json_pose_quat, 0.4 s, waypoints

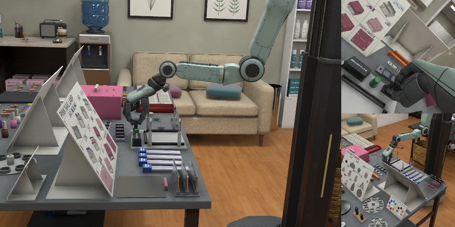R 659 -67 65, 4 -6 -100, 100 1 4, 10, tips 20 41 148, 31 70 149, 8 70 150, -13 51 68. Base. Camera 677 1608 577, -10 -96 -27, -100 9 4
{"arm": {"position": [0.659, -0.067, 0.065], "rotation": [0.037, 0.705, 0.708, -0.008], "gripper": 0.010, "thumb": [0.020, 0.041, 0.148], "index": [0.031, 0.070, 0.149], "middle": [0.008, 0.070, 0.150], "ring": [-0.013, 0.051, 0.068]}, "base": [0.000, 0.000, 0.000]}

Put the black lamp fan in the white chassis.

{"arm": {"position": [0.659, -0.064, 0.060], "rotation": [0.056, 0.704, 0.708, -0.027], "gripper": 0.000, "thumb": [0.022, 0.057, 0.142], "index": [0.029, 0.062, 0.147], "middle": [0.007, 0.061, 0.146], "ring": [-0.013, 0.052, 0.067]}}
